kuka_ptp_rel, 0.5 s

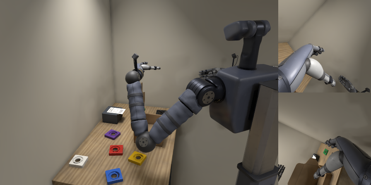R joints 16 17 10 132 65 -78 80, 479 -128 1188, 11 99 -9, 96 -13 -26, 96, tips 15 -12 123, 21 106 124, 4 106 125, -13 107 122, -28 104 102. L joints 5 46 36 126 100 -62 68, 443 290 1291, 20 -98 -4, -98 -20 2, 96, tips 15 12 123, 21 -106 124, 4 -106 125, -13 -107 122, -28 -104 102. Torso joints 761. Base. Camera -617 800 1618, 85 -35 -39, -38 -93 0

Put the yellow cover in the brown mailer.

R: PTP_REL {A1 0.14, A2 0.00, A3 -0.16, A4 -0.35, A5 -0.09, A6 0.04, A7 -0.12}
L: PTP_REL {A1 0.26, A2 0.12, A3 -0.50, A4 -0.42, A5 -0.08, A6 0.16, A7 -0.15}
SET_base({forward -2.4, left -0.1, turn_left 6.47})
